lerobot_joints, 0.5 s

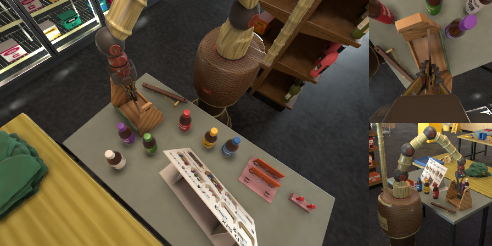R joints 21 18 27 93 0 43 -88, 562 -202 180, -1 1 -100, 92 -39 -1, 5. Torso joints 268. Base. Camera 795 222 812, -39 -22 -89, -60 79 6
{"j1.pos": 21.0, "j2.pos": 18.4, "j3.pos": 26.8, "j4.pos": 92.6, "j5.pos": 0.1, "j6.pos": 42.7, "j7.pos": -87.9, "grip.pos": 4, "t1.pos": 268.1, "forward.pos": 0.0, "left.pos": 0.0, "turn_left.pos": 0.0}

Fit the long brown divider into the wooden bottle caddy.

{"j1.pos": 20.9, "j2.pos": 21.2, "j3.pos": 29.3, "j4.pos": 92.4, "j5.pos": -0.5, "j6.pos": 37.1, "j7.pos": -101.6, "grip.pos": 0, "t1.pos": 268.2, "forward.pos": 0.0, "left.pos": -0.1, "turn_left.pos": 0.0}
